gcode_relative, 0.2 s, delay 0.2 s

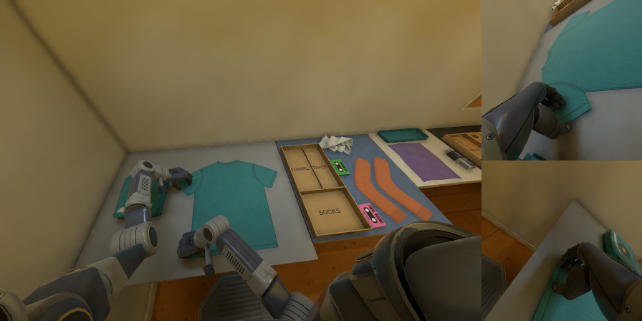R 269 156 16, 0 -1 -100, 1 100 -1, 34, tips 15 22 124, 21 71 126, 4 72 125, -12 72 122, -27 74 109. L 595 221 16, 0 0 -100, -51 86 0, 34, tips 15 -22 125, 21 -71 126, 4 -71 125, -12 -72 122, -27 -74 109. Base. Camera 109 -9 741, 65 -9 -76, -14 -99 0

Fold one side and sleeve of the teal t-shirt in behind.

T1 G91 G1 X0.0 Y0.0 Z0.0 A0.0 B0.0 C0.0 S29.1
T1 M100 (thumb) -0.2 3.6 -0.3
T1 M100 (index) -0.1 -5.3 0.0
T1 M100 (middle) 0.0 -4.1 0.0
T1 M100 (ring) 0.0 -4.6 0.0
T1 M100 (little) -0.1 -3.7 0.0
T2 G91 G1 X0.3 Y-0.3 Z-0.3 A-0.3 B-0.2 C0.5 S29.2
T2 M100 (thumb) -0.2 -5.2 0.0
T2 M100 (index) -0.1 3.5 -0.4
T2 M100 (middle) 0.0 3.2 0.5
T2 M100 (ring) 0.0 3.9 0.0
T2 M100 (little) -0.1 3.7 0.0
